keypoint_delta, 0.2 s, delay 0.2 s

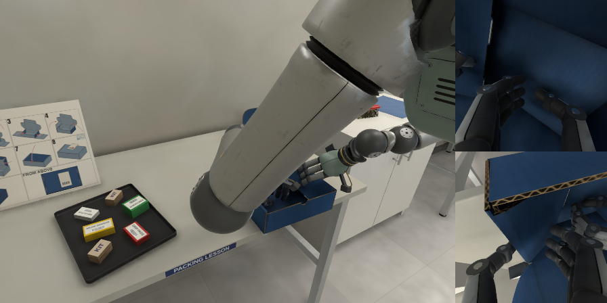R 282 511 758, -44 78 44, -87 -26 -42, 46, tips 0 -32 144, 23 40 146, 0 33 146, -23 33 146. L 159 555 704, 26 93 27, -65 38 -66, 15, tips 0 15 142, 23 -18 147, 0 -18 147, -23 -18 146. Base. Camera 577, 1 48 88, 100 -2 0

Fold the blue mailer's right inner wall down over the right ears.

R484513484533476536536508538t500503500i500495500m500497500r500496500 L498516496479513477522488522t500533507i500500499m500501499r500500500 B500500500
